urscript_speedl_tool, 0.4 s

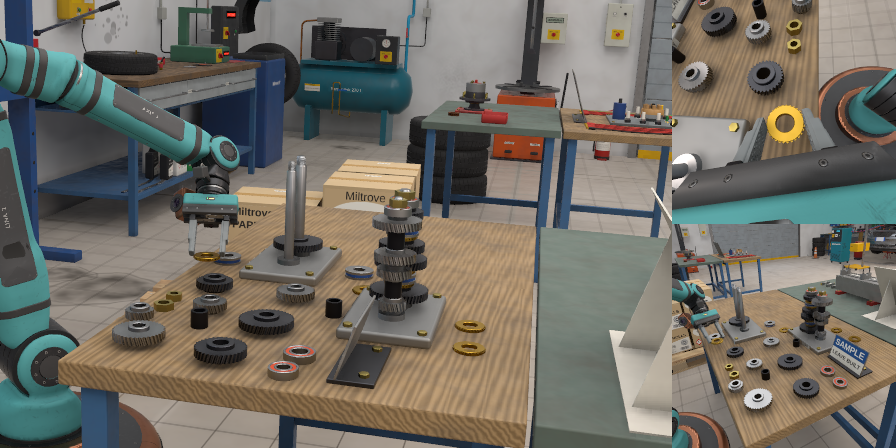R -239 483 1797, 3 71 -70, -100 0 -4, 50. Base. Camera 536, 1 23 97, 100 -5 0

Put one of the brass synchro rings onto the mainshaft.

speedl(in_tool([0.137, -0.066, -0.196, 0.00, 0.00, 0.00]), a=5)
rq_move(164)
set_base([0.000, 0.000, 0.000])
